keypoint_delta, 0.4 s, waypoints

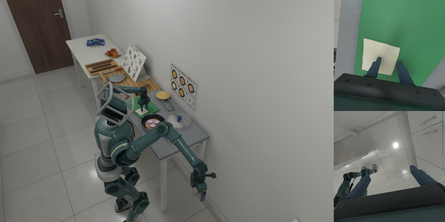R 186 1256 779, 0 100 0, 39 0 -92, 110. L -203 1413 1734, -4 100 -3, 74 5 67, 45. Base. Camera 1439, 0 64 77, 100 -1 0

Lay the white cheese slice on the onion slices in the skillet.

R500500500 L497502497503500502496499497 B500500500
